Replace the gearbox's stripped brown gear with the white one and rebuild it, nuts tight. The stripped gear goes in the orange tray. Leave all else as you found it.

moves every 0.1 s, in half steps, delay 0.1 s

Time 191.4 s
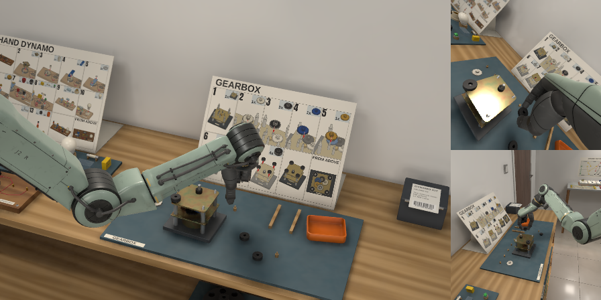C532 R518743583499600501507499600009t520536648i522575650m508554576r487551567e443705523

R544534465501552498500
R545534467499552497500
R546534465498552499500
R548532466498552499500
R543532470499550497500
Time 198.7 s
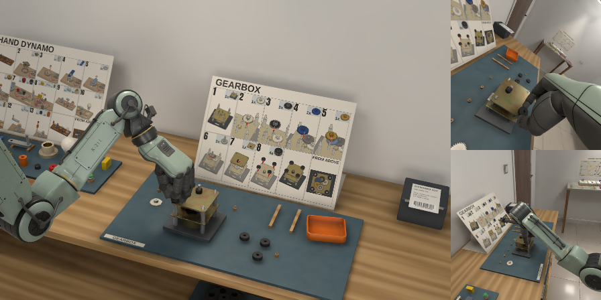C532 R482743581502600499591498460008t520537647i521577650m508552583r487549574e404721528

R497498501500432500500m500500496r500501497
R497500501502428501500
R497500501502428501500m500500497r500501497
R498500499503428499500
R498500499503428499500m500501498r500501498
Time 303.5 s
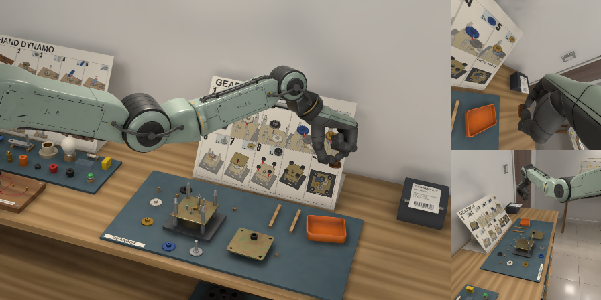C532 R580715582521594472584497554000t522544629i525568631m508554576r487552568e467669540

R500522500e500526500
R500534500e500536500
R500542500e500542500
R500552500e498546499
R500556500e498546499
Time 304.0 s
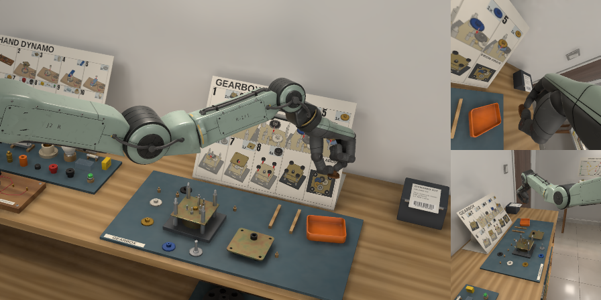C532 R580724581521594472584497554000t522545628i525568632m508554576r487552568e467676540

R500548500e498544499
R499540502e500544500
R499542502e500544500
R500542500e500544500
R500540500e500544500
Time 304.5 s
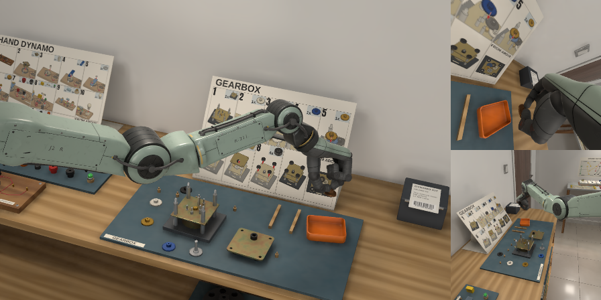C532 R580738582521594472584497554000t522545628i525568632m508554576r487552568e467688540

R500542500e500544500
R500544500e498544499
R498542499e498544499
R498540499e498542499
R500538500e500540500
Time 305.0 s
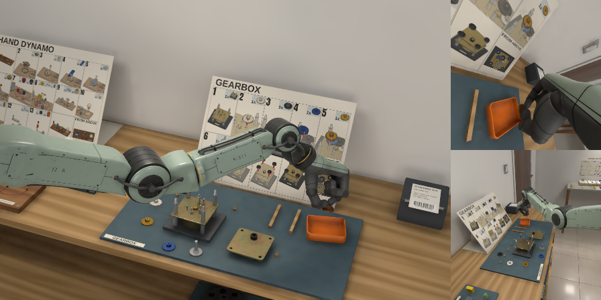C532 R579750582521594472584497554000t522545628i525568632m508554576r487552568e467701540

R500540500e500540500
R500534500e500540500
R500526500e500538500
R500512500
hold
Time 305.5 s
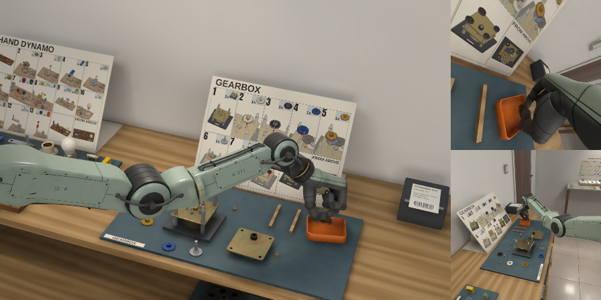C532 R580759582521594472584497554000t522545628i525568632m508554576r487552568e467712540

hold
hold
hold
R503512499502502501500
R504520500
R504528500
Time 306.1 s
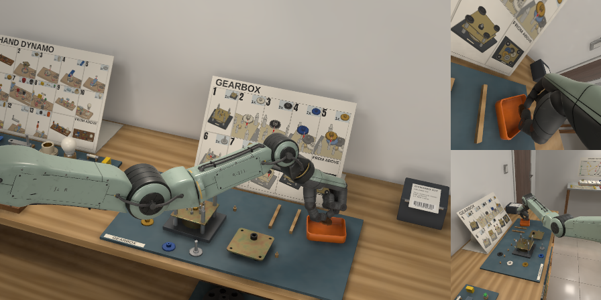C532 R580760582521594473585497553000t522545628i525568632m508554576r487552568e467712540

R502532501
R500528500
R500518500t501505498i501494496
hold
hold
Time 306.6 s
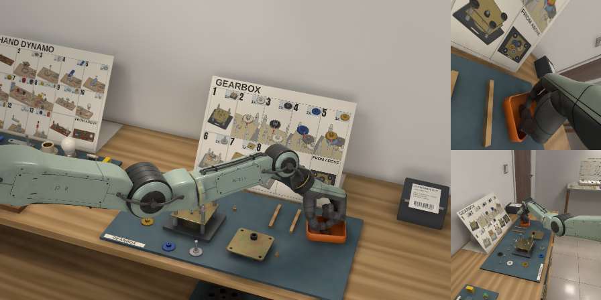C532 R580767582520594473585497553000t522545628i525568631m508554576r487552568e468711540

hold
hold
Rt500503499i500497499
Rt500500499i500500501
Rt500499500i500501500
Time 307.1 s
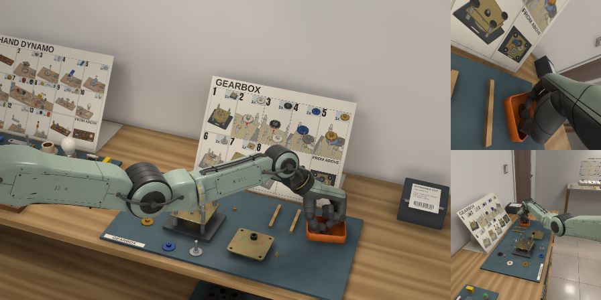C532 R580767582521594473585497553000t522544629i525567631m508554576r487552568e468711540

hold
Rt500498500i500503499m500500501r500499501
Rt500498500i499503500m500499506r500498505
Rm500499507r500499506
Rm500500507r500499507
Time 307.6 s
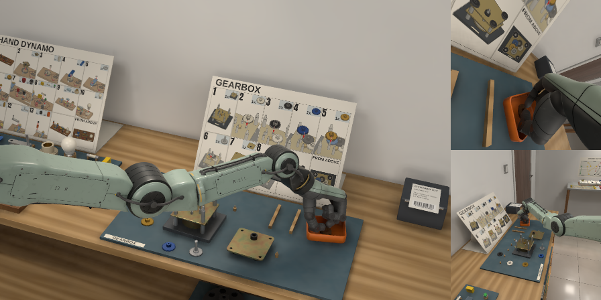C532 R580767582521594473585497553000t522542628i525570631m508553578r487551570e468711540

Rm500500507r500499506
Rm500500503r500498505
Rm500500503r500499503
Rm499500502
hold
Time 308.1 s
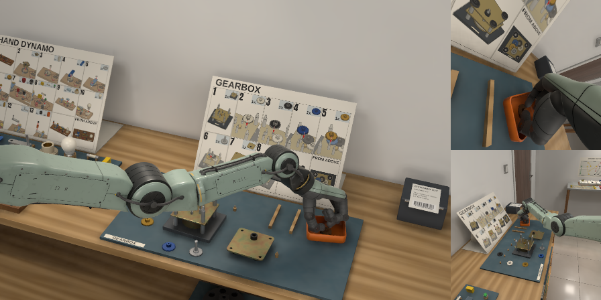C532 R580767582521594473585497553001t522542628i524571631m508553588r487548579e468711540

R500498500m500500502
R500490500e498492499
R498476499e498480499
R498464499e498466499
R500456500e500460500
R500452500e500462500
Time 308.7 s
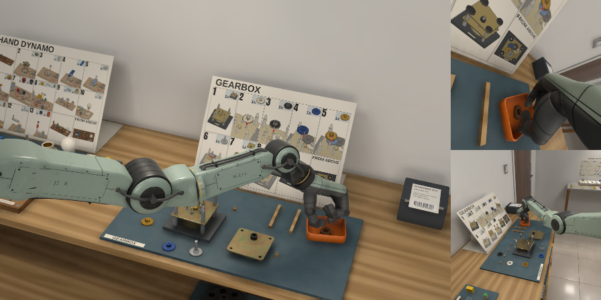C532 R580762581521594473585497553001t522542628i524571631m508553589r487549579e467707540

R499456502e500464500
R499464502e500464500
R498468499e500464500
R500460500e500462500
R500462500e500464500
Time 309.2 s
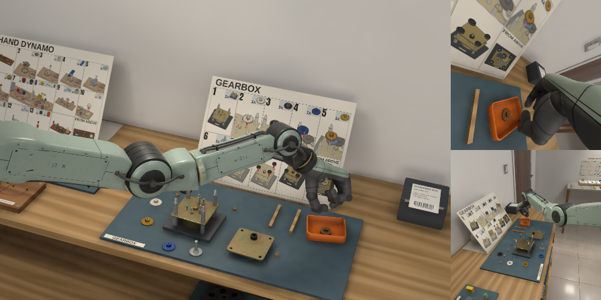C532 R580751582521594473585497553001t522542628i524571631m508553589r487549579e467697540

R500466500e500464500
R500468500e500464500
R500466500e500464500
R498462499e498464499
R498458499e498462499
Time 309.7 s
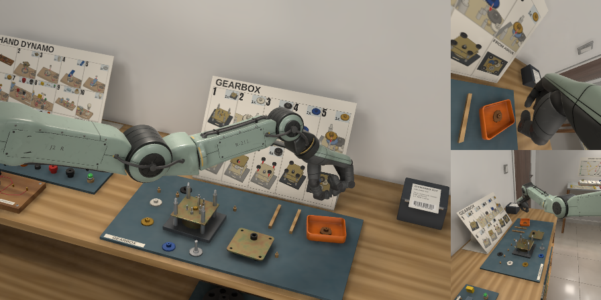C532 R580741582521594473585497553001t522542628i524571631m508553589r487549579e468686540

R500460500e500460500
R500466500e500462500
R500464500e500462500
R500460500e500462500
R500462500e500462500
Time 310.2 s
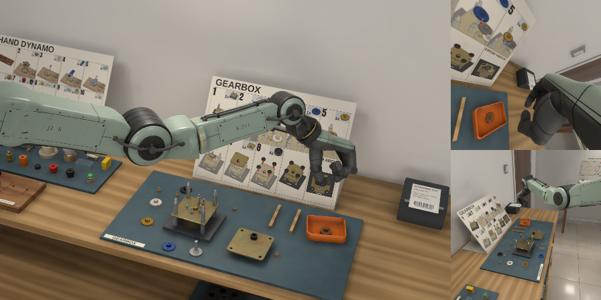C532 R580730582521594473585497553001t522542628i524571631m508553589r487549579e467676540

R498472499e500464500
R500484500e500472500
Re498486499
hold
hold
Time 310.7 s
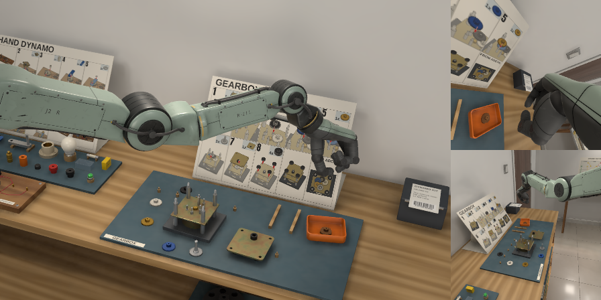C532 R580724581521594473585497553001t522542628i524571631m508553589r487549579e468668540

hold
hold
R489500503500498500500t500497500i500503499
R478504506500494500500
R460508509500488500500i500502500
R447508511500486500500
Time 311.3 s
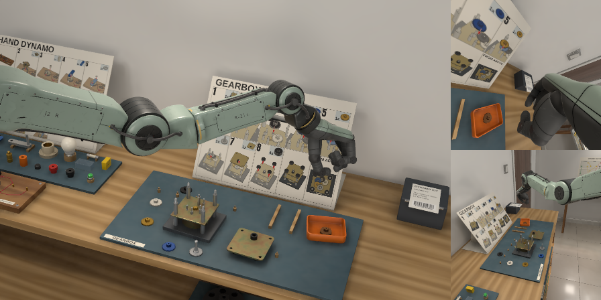C532 R578724582521594474584497555004t522539628i524573630m508553590r487549579e465672540

R435514512500482500500
R424516515500478500500
R414520519499476502500
R401522522499472502500
R388524524499468502500
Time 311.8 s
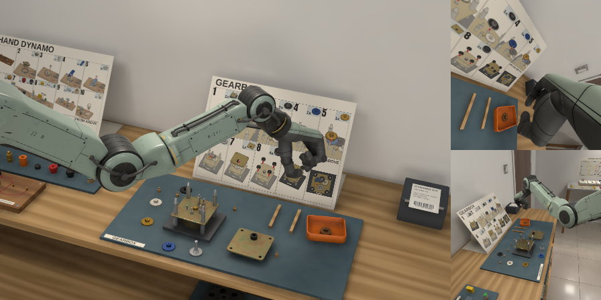C532 R560728587527594478572496570005t522539628i524574631m508553590r487549579e451693536

R383526524499468502500
R382526526499468502500
R383526524499466502500
R383526524501466503500
R383526524501466503500
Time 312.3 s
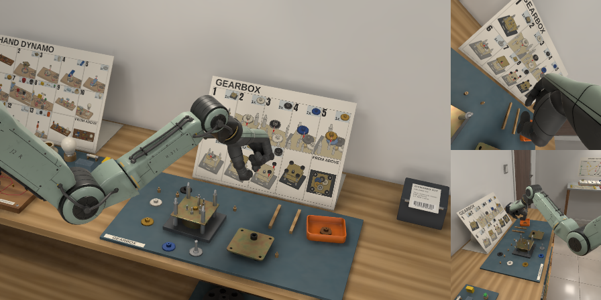C532 R528735594533593487547496588005t522539628i524574631m508553590r487549579e431711530

R384526527499466502500
R387526526499468502500
R393524523499470502500
R409522520498474503500
R427522517501478503500
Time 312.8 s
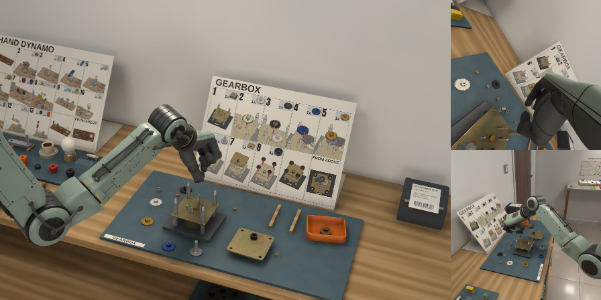C532 R497741601536593497518496598005t522539628i524574631m508553590r487549579e413720524

R441530514501480503500
R443542513499480502500
R439556513499476502500
R434564514502474501500
R439558513502476501500
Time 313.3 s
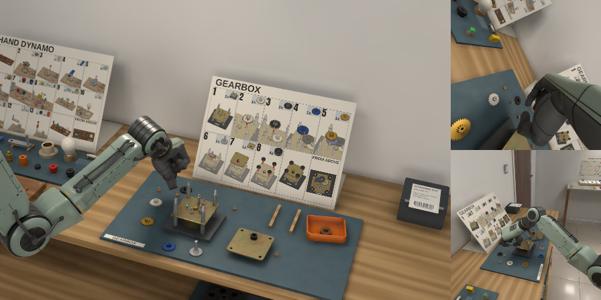C532 R479752606535594504497497600005t522539628i524574631m508553590r487549579e404724519

R451548508500480500500
R468532507500488500500
R482518503501494503500
R492508502501496503500
R498502499500498500500
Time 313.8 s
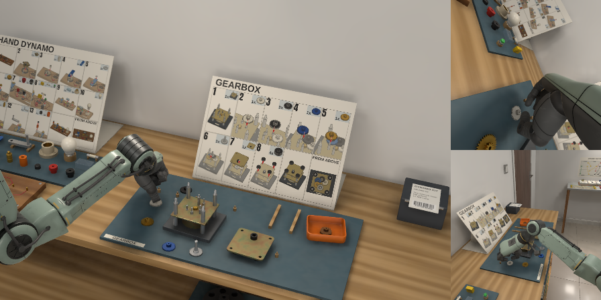C532 R467763609533594509481497598005t522539628i524574631m508553590r487549579e398725515

hold
R500498500
hold
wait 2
R503504499t500502500i500498500
R504510500t500503499i500498499m500500499
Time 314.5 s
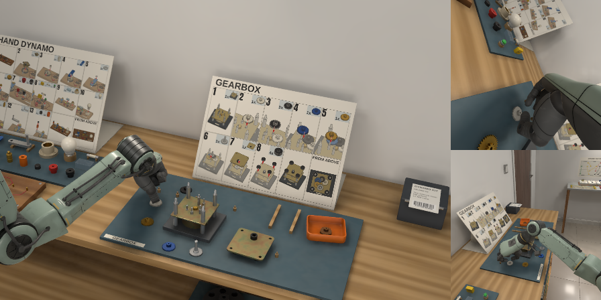C532 R467763608533594510480497598005t522539628i524574631m508553590r487549579e398725515

R503516499t500501500i500499500m499500500
R502520501
R500518500m500500501
R500512500
hold
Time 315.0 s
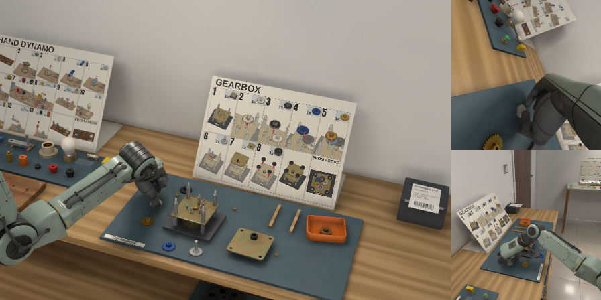C532 R467768609533594510480497598003t522540628i524573631m508553590r487549579e398725515

hold
Rt500501500i500498500
Rt500505500i500495500
hold
R500502500t500504500i501495500
Rt500503500i501495500
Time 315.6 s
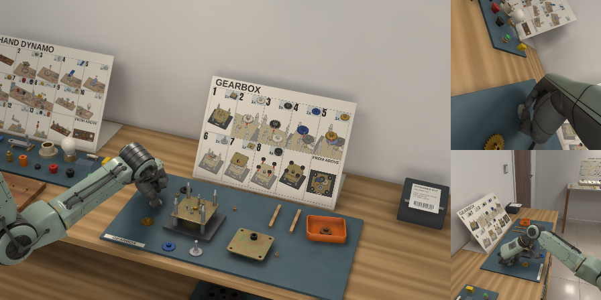C532 R467768609533594510480497598000t522544628i524569631m508553590r487549579e398725515

Rt500499500i500499499
Rt501502498i500497497m500500498r500500499
Rt501504497i501496497m500499496r500500496
R500498500t501505497i501495497
R498494499t501506497m500500496r500500496
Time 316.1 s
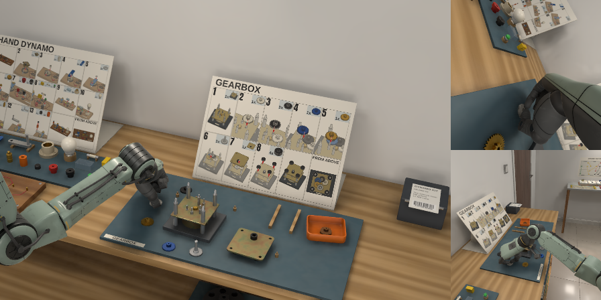C532 R467769609533594510480497598000t522544628i525567630m508552588r487549578e398725515

R500490500t500504498i500496498m500500496r500500497
R500486500t500503499i500498499m500500496r500500497
R500482500m500500496r500501497
R500480500m500501497
R500478500m500501499r500501499
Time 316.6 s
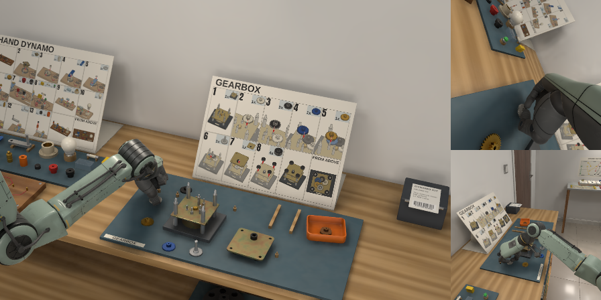C532 R467766608533594510480497598000t522544629i525567631m508552581r487549572e398725515

R500482500
R500488500
R500494500
hold
hold
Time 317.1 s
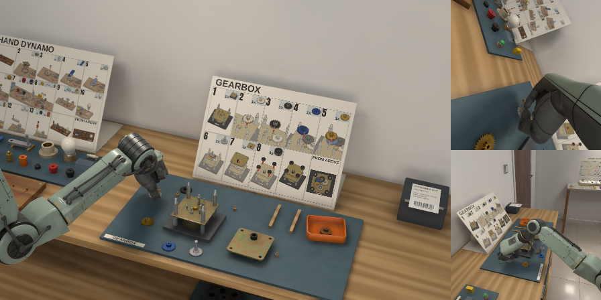C532 R467762608533594510480497598000t522544629i525567631m508553580r487550571e399725515

R508494495
R515484486500502500500
R527468474499504502500
R539456462499504502500
R550446451500504500500r500500501
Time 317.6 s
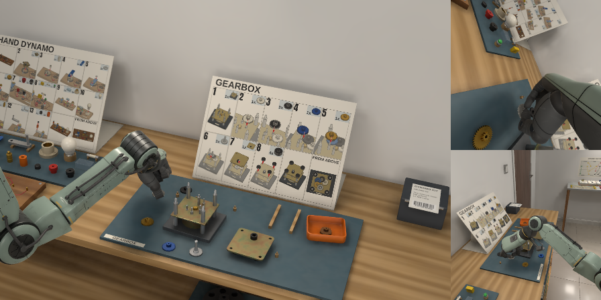C532 R471758605533594509482497598000t522544629i525567631m508553580r487550571e400725515

R558442446500504500500t501504498i501497499r500501500
R556456449500504500500i501496499m500500498r500501499
R549478452499504502500i501495498m500500497r500501497
R543502458498504499500t501505497m500501497
R537518466498504499500m500501498
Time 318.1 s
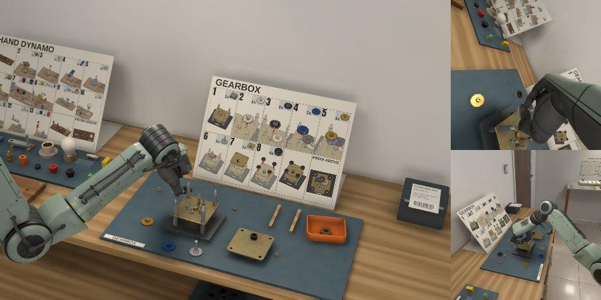C532 R485746591533594509485496599000t522544629i525567631m508553578r487551570e407723515

R521524480t501506497i501494497r500501499
R510518492m500500499
R501512498
hold
hold
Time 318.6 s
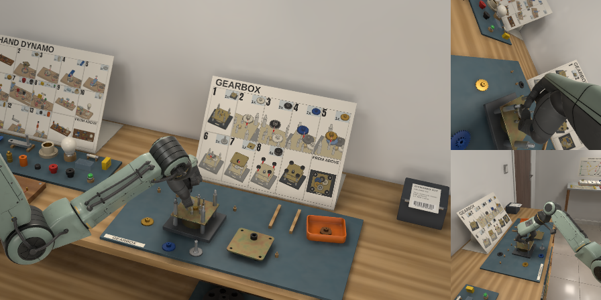C532 R490750586533594508487497599000t522544628i525567631m508554576r487552568e408723514

hold
hold
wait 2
R498502499502500501500
R498504499
R500506500502500501500
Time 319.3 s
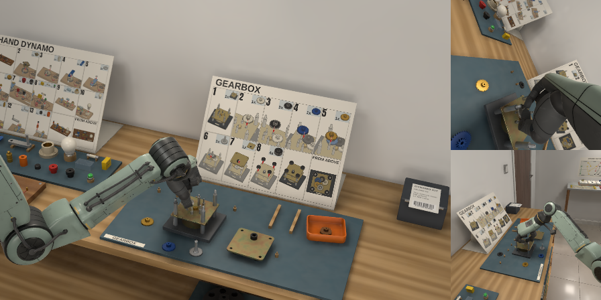C532 R490751586533594508487496599000t522544628i525567631m508554576r487552568e408723514

R500508500
R500510500
R500510500
R500510500
R500510500
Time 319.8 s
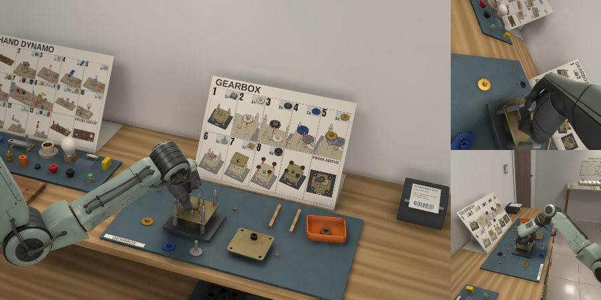C532 R490753586532594509487495599000t522544628i525567631m508554576r487552568e407724513

R500508500
R500508500
R500508500
R500504500
hold
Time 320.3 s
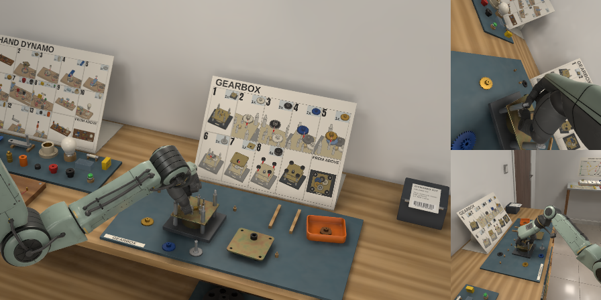C532 R490755586533594509487495599000t522544628i525567631m508554576r487552568e407724513

hold
Rt500503499i500497499
Rt499500500i500499500
Rt500499500i500501500
hold
Rt500498500i500502500
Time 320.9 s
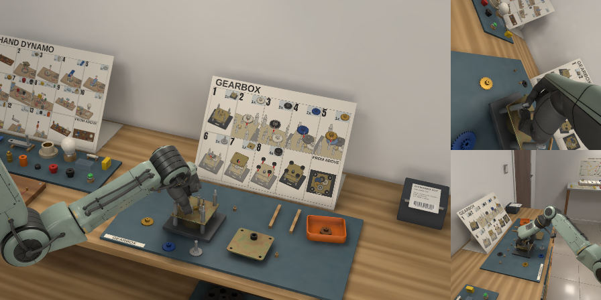C532 R490755586533594509487495599000t522544629i525567631m508554576r487552568e407724513

Rt500496500i499505500m500499504r500498504
Rt500496500i499505500m500498508r500497507
Rt500498500m500498509r500497508
Rm500500507r500499506
Ri500500499m500500503r500500504
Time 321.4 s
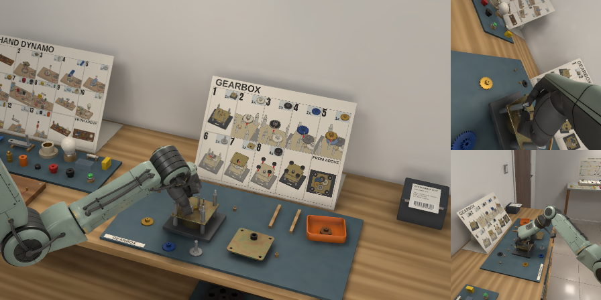C532 R490756586533594509487495599004t522539629i524573631m508552584r487549575e407724513

R500494500m500500503r500500503
R498484499m500500503
R499470502t500499500i500501500
R500454507
R500454519500500504500
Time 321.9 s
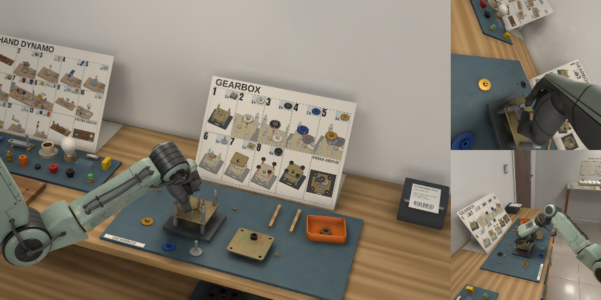C532 R490752586533594509487495599004t522539629i524573630m508552589r487549579e407724513

R499466537499500509500
R498480559497500512500
R496492581497500517500
R494500589496500519500
R493506582497500517500
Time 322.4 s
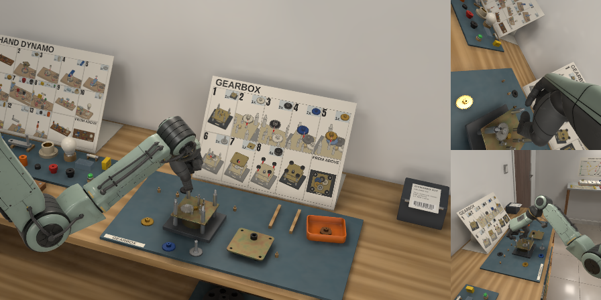C532 R489744599524597507488496599005t522539629i524574631m508552589r487549580e417719522

R494510564500500512500
R498514543502500508500
R498526531500500507500
R498546531498498511500
R499558537499498513500
